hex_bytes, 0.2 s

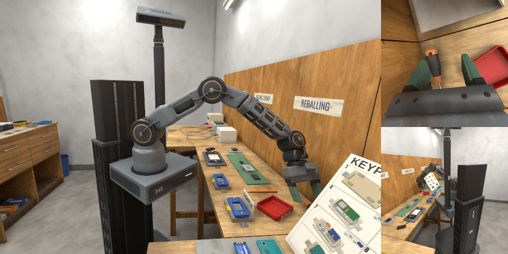R 395 356 539, 16 87 -47, -99 17 -3, 62. Base. Camera 434, 0 22 98, 100 -1 0

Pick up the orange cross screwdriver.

82B7A084C805830745580800800800
